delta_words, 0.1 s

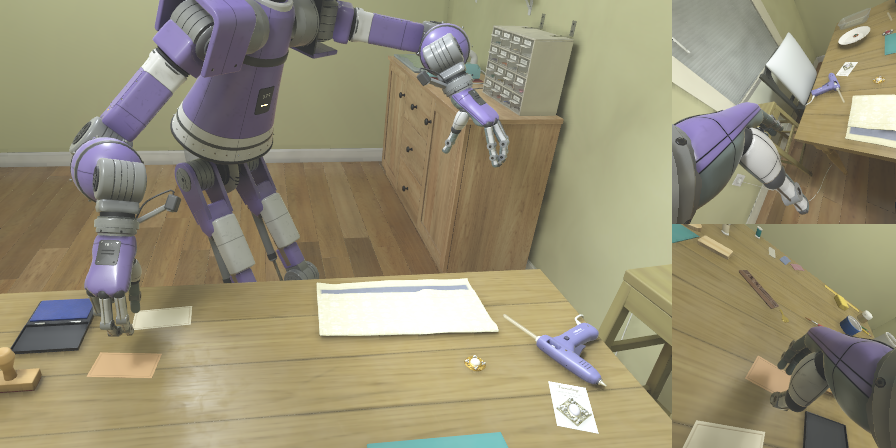R -320 535 659, 1 100 9, -3 9 -100, 35, tips 15 21 124, 23 72 125, 6 72 125, -10 40 66. L 308 378 1047, 0 100 0, -79 0 61, 96, tips 15 12 123, 21 -106 124, 4 -106 125, -13 -107 122. Camera 612, 2 47 88, 100 -3 0

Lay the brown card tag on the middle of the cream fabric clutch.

R left 3 down 30 near 2 tipaway 0 open 1t500500500i500501500m500500500r500500500 L right 0
